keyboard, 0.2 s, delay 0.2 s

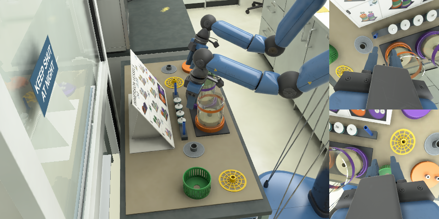R 88 877 1390, -38 91 -16, -42 -2 91, 32. L 70 843 1042, -17 98 7, 39 0 92, 31. Base. Camera 1026, -3 64 77, 100 5 0

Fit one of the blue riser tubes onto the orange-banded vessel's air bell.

L> a7 f22 s4 q1 j1
